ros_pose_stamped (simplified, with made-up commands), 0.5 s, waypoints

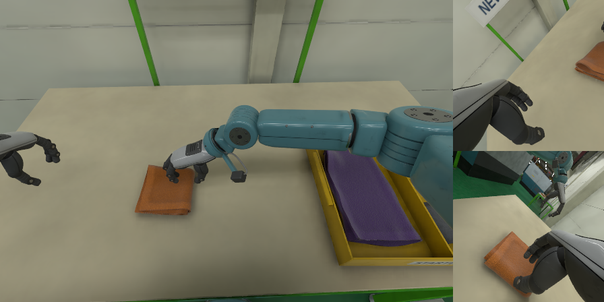R 441 70 71, 2 16 -99, 10 98 16, 40, tips 15 19 125, 21 74 125, 4 75 125. L 456 389 134, -1 1 -100, -98 21 1, 47, tips 15 -16 124, 21 -78 125, 4 -77 125. Base. Head -5 52. Camera 144 -6 555, 62 -5 -79, -8 -100 0
right_pose: {position: {x: 0.4408, y: 0.0704, z: 0.0710}, orientation: {x: 0.051, y: 0.996, z: 0.079, w: 0.006}}
right_gripper: {position: 0.0401}
right_thumb: {thumb_x: 0.0152, thumb_y: 0.0192, thumb_z: 0.1246}
right_index: {index_x: 0.0210, index_y: 0.0740, index_z: 0.1252}
right_middle: {middle_x: 0.0037, middle_y: 0.0747, middle_z: 0.1250}
left_pose: {position: {x: 0.4555, y: 0.3893, z: 0.1342}, orientation: {x: 0.628, y: -0.778, z: -0.004, w: 0.000}}
left_gripper: {position: 0.0466}
left_thumb: {thumb_x: 0.0151, thumb_y: -0.0160, thumb_z: 0.1244}
left_index: {index_x: 0.0214, index_y: -0.0778, index_z: 0.1251}
left_middle: {middle_x: 0.0039, middle_y: -0.0774, middle_z: 0.1253}
base: {forward: 0.0000, left: 0.0000, turn_left: 0.000}
head: {pan: -0.085, tilt: 0.905}

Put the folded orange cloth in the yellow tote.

right_pose: {position: {x: 0.4381, y: 0.0728, z: 0.0192}, orientation: {x: 0.071, y: 0.994, z: 0.079, w: 0.007}}
right_gripper: {position: 0.0397}
right_thumb: {thumb_x: 0.0154, thumb_y: 0.0192, thumb_z: 0.1239}
right_index: {index_x: 0.0210, index_y: 0.0739, index_z: 0.1250}
right_middle: {middle_x: 0.0034, middle_y: 0.0742, middle_z: 0.1251}
left_pose: {position: {x: 0.4556, y: 0.3894, z: 0.1341}, orientation: {x: 0.629, y: -0.778, z: -0.004, w: 0.000}}
left_gripper: {position: 0.0463}
left_thumb: {thumb_x: 0.0150, thumb_y: -0.0161, thumb_z: 0.1244}
left_index: {index_x: 0.0206, index_y: -0.0783, index_z: 0.1256}
left_middle: {middle_x: 0.0040, middle_y: -0.0774, middle_z: 0.1249}
base: {forward: 0.0000, left: 0.0001, turn_left: 0.000}
head: {pan: -0.083, tilt: 0.906}
